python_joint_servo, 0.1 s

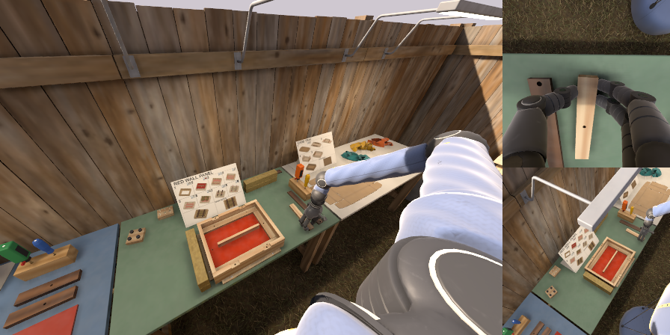R joints 87 77 -131 101 -48 -9 24, 511 -656 22, 0 0 -100, 5 100 0, 28, tips 0 -24 176, 15 26 178, -15 26 177. Torso joints 899. Base. Camera 132 -52 930, 71 -37 -60, -47 -88 0
arm.servo_j([1.525, 1.347, -2.278, 1.761, -0.830, -0.150, 0.414])
arm.gripper.move(0.028)
arm.move_thumb(0.000, -0.024, 0.176)
arm.move_index(0.015, 0.026, 0.178)
arm.move_middle(-0.015, 0.026, 0.177)
torso.move(0.899)
base.move(0.000, 0.000, 0.000)

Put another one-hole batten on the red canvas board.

arm.servo_j([1.534, 1.356, -2.269, 1.771, -0.849, -0.153, 0.414])
arm.gripper.move(0.013)
arm.move_thumb(0.000, -0.003, 0.167)
arm.move_index(0.015, 0.009, 0.172)
arm.move_middle(-0.015, 0.008, 0.171)
torso.move(0.897)
